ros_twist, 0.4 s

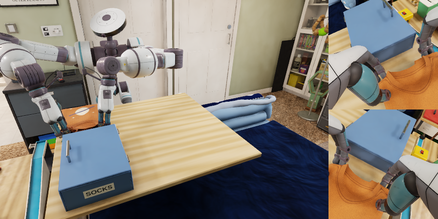R 831 -290 935, -34 16 -93, 94 13 -32, 31, tips 21 32 153, 30 84 154, 6 84 154. L 820 -131 934, -31 -23 -92, -95 -2 33, 30, tips 22 -33 153, 30 -83 155, 6 -84 154. Base. Camera 1691 -99 1407, -85 27 -46, 32 95 -2

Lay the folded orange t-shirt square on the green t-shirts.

right_twist: {linear: {x: 0.017, y: 0.001, z: -0.002}, angular: {x: 0.01, y: -0.14, z: 0.00}}
right_gripper: {position: 0.031}
right_thumb: {thumb_x: 0.000, thumb_y: 0.000, thumb_z: 0.000}
right_index: {index_x: 0.000, index_y: 0.000, index_z: 0.000}
right_middle: {middle_x: 0.000, middle_y: 0.000, middle_z: 0.000}
left_twist: {linear: {x: 0.019, y: 0.000, z: 0.000}, angular: {x: -0.01, y: -0.13, z: 0.00}}
left_gripper: {position: 0.030}
left_thumb: {thumb_x: 0.000, thumb_y: 0.000, thumb_z: 0.000}
left_index: {index_x: 0.000, index_y: 0.000, index_z: 0.000}
left_middle: {middle_x: 0.000, middle_y: 0.000, middle_z: 0.000}
cmd_vel: {linear: {x: 0.000, y: 0.000}, angular: {z: 0.000}}
